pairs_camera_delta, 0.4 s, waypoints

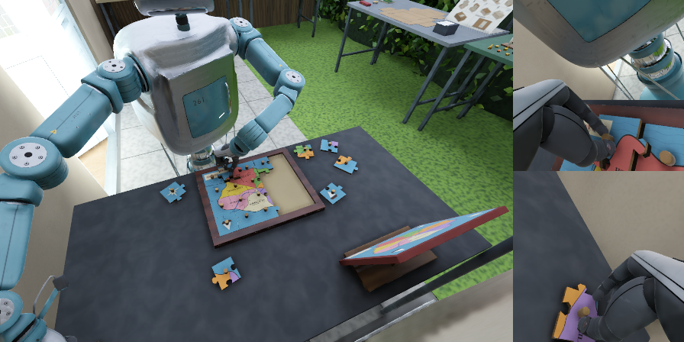R -352 408 494, 1 66 75, 78 47 -43, 16, tips 15 25 125, 15 69 126, 6 43 74. L -102 -11 845, 1 67 75, 93 26 -25, 2, tips 15 -33 124, 16 -57 126, 7 -44 68. Base. Camera 677, -1 -66 -75

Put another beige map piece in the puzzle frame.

R: position x=+1 y=+3 z=+5 rotation rx=-0.1 ry=-0.1 rz=+0.0 grip=-9 thumb thumb_x=+0 thumb_y=+6 thumb_z=+0 index index_x=+1 index_y=-6 index_z=+0 middle middle_x=+0 middle_y=+0 middle_z=+0 | L: position x=+0 y=+1 z=+1 rotation rx=-0.2 ry=+0.7 rz=+0.1 grip=-2 thumb thumb_x=+1 thumb_y=-4 thumb_z=-1 index index_x=+1 index_y=+5 index_z=-2 middle middle_x=+0 middle_y=+1 middle_z=+1 | base forward=+0 left=+0 turn_left=+0.0
